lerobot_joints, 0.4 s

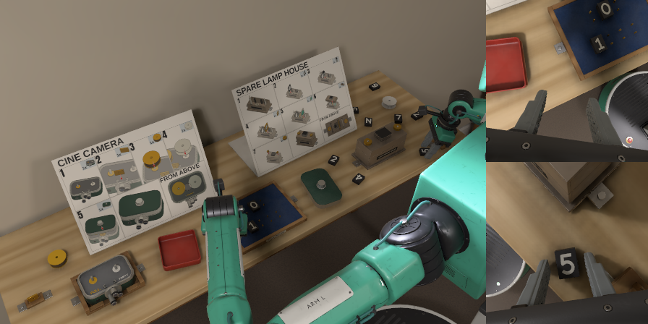R joints -20 55 6 127 -120 83 -21, 390 -388 19, 18 20 -96, 74 -67 0, 44. L joints 59 84 -67 120 -93 64 -9, 493 393 150, 26 -25 -93, -69 -72 1, 52. Torso joints 664. Base. Camera -171 884 1298, 53 -44 -73, -65 -76 -2
{"right_j1.pos": -19.5, "right_j2.pos": 55.4, "right_j3.pos": 6.3, "right_j4.pos": 127.2, "right_j5.pos": -120.2, "right_j6.pos": 82.5, "right_j7.pos": -20.8, "right_grip.pos": 40, "left_j1.pos": 59.3, "left_j2.pos": 83.7, "left_j3.pos": -67.0, "left_j4.pos": 120.0, "left_j5.pos": -93.2, "left_j6.pos": 64.2, "left_j7.pos": -8.7, "left_grip.pos": 47, "t1.pos": 664.1, "forward.pos": 0.0, "left.pos": 0.0, "turn_left.pos": 0.0}

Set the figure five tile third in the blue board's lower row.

{"right_j1.pos": -19.3, "right_j2.pos": 55.2, "right_j3.pos": 5.8, "right_j4.pos": 126.8, "right_j5.pos": -120.5, "right_j6.pos": 82.3, "right_j7.pos": -20.9, "right_grip.pos": 40, "left_j1.pos": 59.3, "left_j2.pos": 83.7, "left_j3.pos": -67.0, "left_j4.pos": 120.0, "left_j5.pos": -93.2, "left_j6.pos": 64.2, "left_j7.pos": -8.7, "left_grip.pos": 47, "t1.pos": 664.2, "forward.pos": -0.1, "left.pos": -0.2, "turn_left.pos": 0.0}
